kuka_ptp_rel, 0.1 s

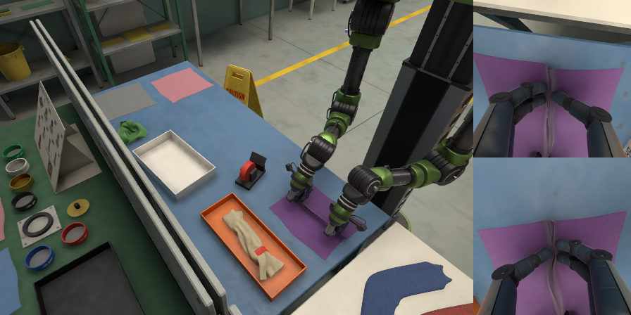R joints -24 2 106 -17 -72 -155, 508 -67 14, 0 0 -100, -100 3 0, 6, tips 0 -10 140, 12 13 143, -12 13 143. L joints -18 0 109 -12 -71 -162, 510 108 15, 0 0 -100, 100 1 0, 6, tips 0 8 139, 12 -15 143, -12 -15 143. Torso joints 598. Base. Camera 1076 342 944, -40 -57 -72, -79 61 -3

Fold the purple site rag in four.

R: PTP_REL {A1 0.01, A2 0.02, A3 -0.05, A4 0.01, A5 0.02, A6 0.00}
R: GRIP(12.3)
R: SET_index({index_x 0.0, index_y 1.0, index_z 0.4})
R: SET_middle({middle_x 0.0, middle_y 1.0, middle_z 0.4})
L: PTP_REL {A1 0.01, A2 0.02, A3 -0.05, A4 0.01, A5 0.02, A6 0.00}
L: GRIP(37.0)
